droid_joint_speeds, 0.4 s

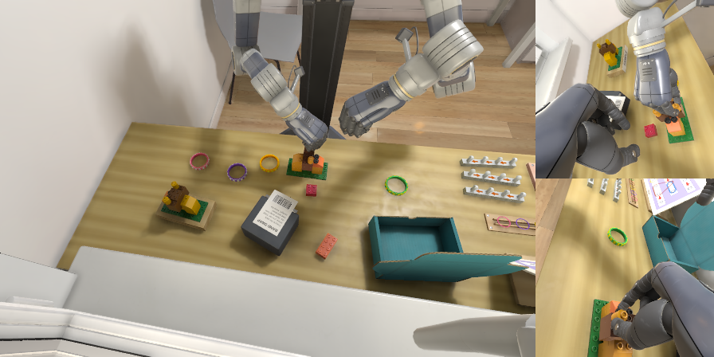R joints 31 11 -54 105 36 -82 -37, 375 0 864, -4 6 -100, 38 92 4, 2, tips 16 34 124, 16 59 125, 7 45 63, -10 43 56, -22 42 51. L joints 36 42 -48 106 66 -99 -30, 424 91 1005, -3 -3 -100, -29 96 -2, 11, tips 15 -28 125, 15 -65 126, 6 -44 74, -10 -40 66, -21 -39 59. Torso joints 618. Base. Camera 869 -10 1521, -48 -14 -87, -16 98 -7

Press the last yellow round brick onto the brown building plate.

[0.00, 0.00, 0.00, 0.01, 0.00, -0.01, 0.01, 0.92, -0.006, -0.053, 0.015, -0.009, 0.055, 0.018, 0.000, 0.000, 0.000, 0.000, 0.000, 0.000, 0.000, 0.000, 0.000, 0.00, 0.00, 0.00, 0.00, 0.00, 0.00, 0.00, 0.88, 0.000, 0.000, 0.000, 0.000, 0.000, 0.000, 0.000, 0.000, 0.000, 0.000, 0.000, 0.000, 0.000, 0.000, 0.000, 0.000, 0.000, 0.000, 0.000]
